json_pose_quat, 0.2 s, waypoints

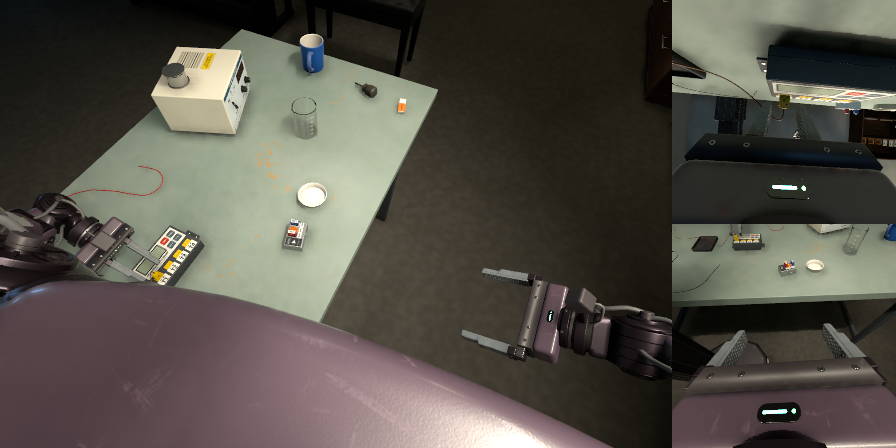R 359 -148 974, 12 83 -54, 99 -9 8, 110. L 212 515 861, -6 -85 -52, 100 -7 -1, 36. Base. Camera 115 26 1544, 46 18 -87, 37 -93 0
{"right": {"position": [0.359, -0.148, 0.974], "rotation": [0.298, -0.635, -0.605, -0.377], "gripper": 0.110}, "left": {"position": [0.212, 0.515, 0.861], "rotation": [0.333, 0.637, 0.595, -0.361], "gripper": 0.036}, "base": [0.000, 0.000, 0.000]}

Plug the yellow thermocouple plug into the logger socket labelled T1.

{"right": {"position": [0.359, -0.149, 0.974], "rotation": [0.298, -0.635, -0.605, -0.378]}, "left": {"position": [0.220, 0.550, 0.911], "rotation": [0.335, 0.642, 0.589, -0.359]}}
